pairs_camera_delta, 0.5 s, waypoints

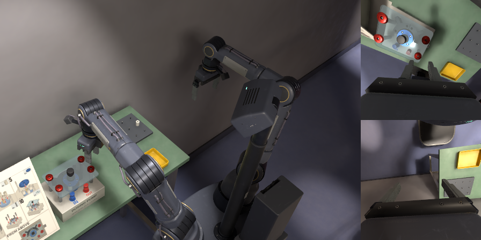R 100 -118 1869, -12 70 70, -73 42 -54, 110. L -314 126 1625, -12 70 71, 42 -61 67, 38. Base. Camera 1479, 12 -70 -71

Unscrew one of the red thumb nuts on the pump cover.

R: position x=+0 y=+0 z=+0 | L: position x=-14 y=+51 z=+38 rotation rx=+0.1 ry=-1.0 rz=-1.1 | base forward=+0 left=+0 turn_left=+0.0
